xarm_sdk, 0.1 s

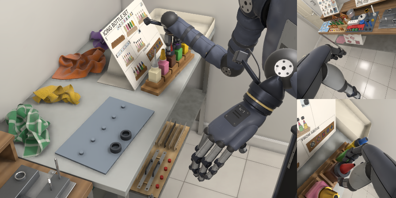R 121 -680 130, 0 0 -100, -67 -74 0, 40, tips 15 19 124, 24 74 125, 6 73 125, -10 43 55, -22 42 51. L 498 201 437, 0 0 -100, -100 0 0, 96, tips 15 12 123, 21 -106 124, 4 -106 125, -13 -107 122, -28 -104 102. Camera 856 610 997, -34 -71 -62, -90 44 0
right.set_servo_cartesian([120.7, -679.6, 130.3, -179.8, 0.0, -42.4])
right.set_gripper_position(353)
right.move_thumb(14.6, 18.8, 124.3)
right.move_index(23.9, 74.0, 125.3)
right.move_middle(6.4, 73.2, 125.2)
right.move_ring(-10.0, 43.3, 55.5)
right.move_little(-22.0, 42.3, 50.7)
left.set_servo_cartesian([498.3, 201.0, 436.8, 180.0, 0.0, -90.0])
left.set_gripper_position(850)
left.move_thumb(15.1, 12.0, 123.1)
left.move_index(21.1, -105.7, 124.2)
left.move_middle(4.0, -106.2, 125.3)
left.move_ring(-12.5, -106.9, 121.5)
left.move_little(-28.1, -104.4, 102.2)

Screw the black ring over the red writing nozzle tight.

right.set_servo_cartesian([119.7, -679.8, 130.9, -179.8, 0.0, -18.3])
right.set_gripper_position(407)
right.move_thumb(14.6, 16.0, 124.3)
right.move_index(23.8, 76.8, 125.4)
right.move_middle(6.3, 76.2, 125.3)
right.move_ring(-10.2, 43.6, 55.3)
right.move_little(-21.4, 41.8, 51.2)
left.set_servo_cartesian([498.1, 201.3, 436.7, 180.0, 0.0, -89.9])
